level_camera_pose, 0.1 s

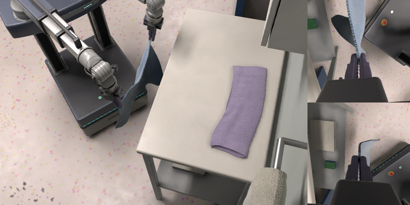R -262 1273 730, 9 100 -3, -95 9 31, 3. L -123 1271 1080, -16 99 4, -94 -16 30, 3. Camera 2105, -8 86 50, 100 9 0
R434818433509600497405509531003 L469818520484599504406484530003

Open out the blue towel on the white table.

R434818433502600499405502531000 L468817522481598506407480530000
